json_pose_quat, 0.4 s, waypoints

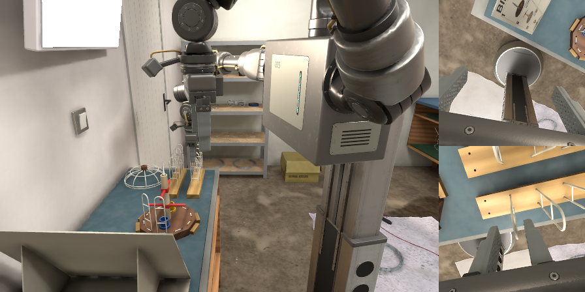R 345 -435 994, 0 0 -100, -23 -97 0, 32. L 381 160 1285, 0 0 -100, 0 -100 0, 110. Base. Camera 441 682 1451, -17 -92 -34, -98 19 -1
{"right": {"position": [0.345, -0.435, 0.994], "rotation": [0.002, -0.993, 0.114, 0.000], "gripper": 0.032}, "left": {"position": [0.381, 0.160, 1.285], "rotation": [0.000, 1.000, 0.001, 0.000], "gripper": 0.110}, "base": [0.000, 0.000, 0.000]}

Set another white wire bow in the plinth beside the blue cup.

{"right": {"position": [0.345, -0.435, 0.993], "rotation": [0.001, -0.993, 0.115, -0.001]}, "left": {"position": [0.380, 0.160, 1.285]}}
